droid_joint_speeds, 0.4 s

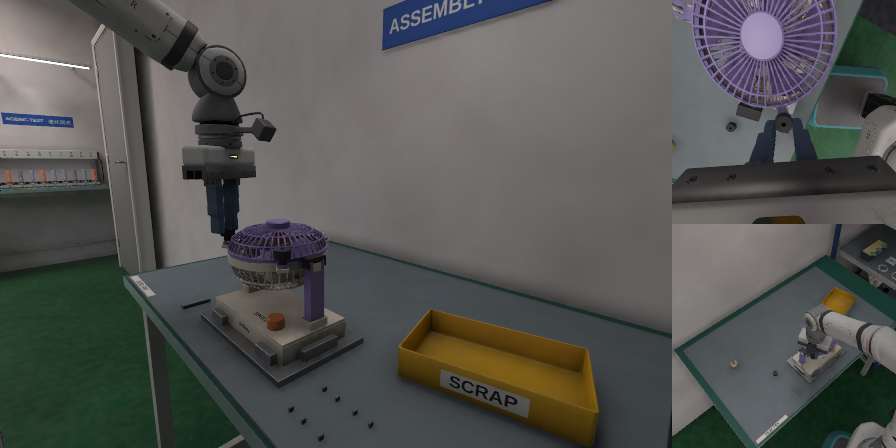R joints 23 6 115 0 59 58, 442 -163 171, -1 0 -100, -99 -16 1, 20. Torso joints 372. Base. Camera 98 -593 275, 83 53 -19, 54 -84 1

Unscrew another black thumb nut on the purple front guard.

[0.02, -0.01, 0.01, 0.00, 0.00, -2.08, 0.68, 0.000, 0.000, 0.000, 0.000]
